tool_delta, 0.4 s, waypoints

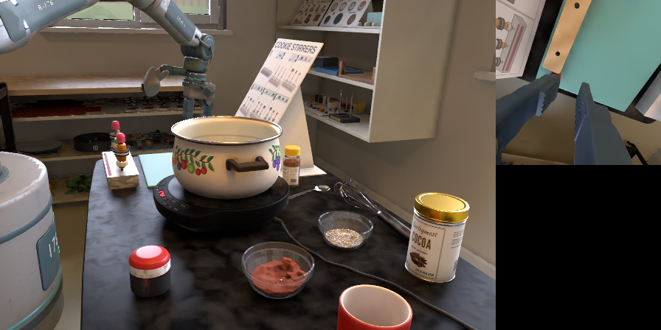R -167 315 1239, -11 99 -6, -88 -12 -46, 27. Base. Camera 397, 1 32 95, 100 -2 0

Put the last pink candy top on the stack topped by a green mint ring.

R487476512502500491500 B500500500
